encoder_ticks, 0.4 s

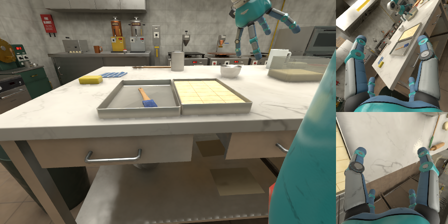R joints 66 113 -70 115 -91 113 16, 232 -605 180, -43 -44 -79, -89 10 43, 126, tips 0 -73 123, 73 0 123, 0 73 123, -73 0 123. L joints 24 29 1 121 -78 69 -126, 402 127 227, 13 -99 -7, -99 -13 -2, 126, tips 0 73 123, 73 0 123, 0 -73 123, -73 0 123. Torso joints 462. Camera 137 -69 185, 59 -67 -45, -75 -66 0
2804,3332,1253,3362,1012,3335,2231,126,0,-73,123,73,0,123,0,73,123,-73,0,123,2326,2384,2056,3422,1164,2834,611,126,0,73,123,73,0,123,0,-73,123,-73,0,123,462

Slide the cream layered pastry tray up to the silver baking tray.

2674,3354,1411,3387,1054,3353,2247,126,0,-74,123,72,0,123,0,73,123,-73,0,123,2325,2383,2055,3422,1164,2833,611,126,0,73,123,73,0,123,0,-73,123,-73,0,123,462
